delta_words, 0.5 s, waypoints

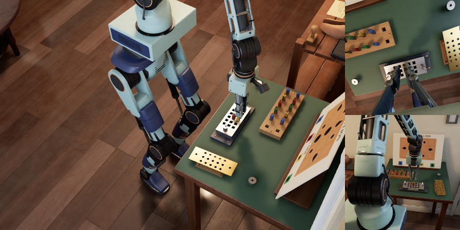R 168 1087 927, 1 100 0, -54 1 -84, 15. Base. Camera 1163, -5 76 64, 100 6 0

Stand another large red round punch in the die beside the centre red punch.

R right 99 up 21 away 44 tipaway 0 open 7 B500500500
